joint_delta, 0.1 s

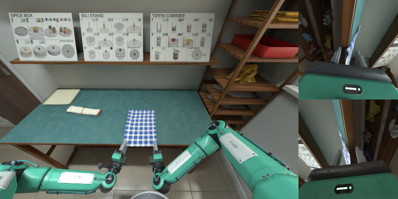R joints 59 15 -133 109 -29 -105 33, 448 -36 781, 97 10 -22, -22 -4 -98, 46. L joints 34 48 -103 116 -57 -72 21, 448 159 782, 95 -21 -22, 21 -5 98, 46. Torso joints 672. Base. Head 0 42. Camera 138 1 1469, 74 0 -67, 0 -100 0

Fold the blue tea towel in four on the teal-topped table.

R492512521512492504476493 L503505501513506498492492 B500500500
